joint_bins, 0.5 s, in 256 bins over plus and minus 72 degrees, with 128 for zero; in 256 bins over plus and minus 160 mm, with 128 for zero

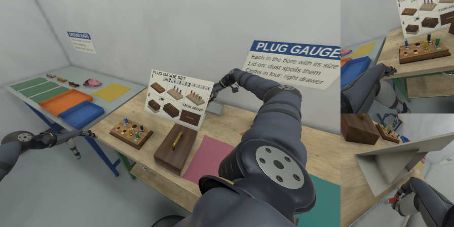R joints 96 87 -107 52 135 -70 -95, 428 -690 992, 12 -12 -99, 70 72 0, 1, tips 15 36 124, 16 60 125, 7 45 63, -10 42 57, -22 42 51. L joints 69 24 -71 61 99 -59 -20, 638 48 944, -24 -23 -94, -62 78 -3, 96, tips 15 12 123, 21 -106 124, 4 -106 125, -13 -107 122, -28 -104 102. Torso joints 732. Base. Head -41 41. Camera 114 -56 1452, 56 -50 -66, -66 -75 0

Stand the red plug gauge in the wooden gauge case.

130 150 138 156 110 136 154 0 128 128 128 128 128 128 128 128 128 128 128 128 128 128 128 128 128 128 128 128 128 128 255 128 128 128 128 128 128 128 128 128 128 128 128 128 128 128 128 128 128 128 128 128
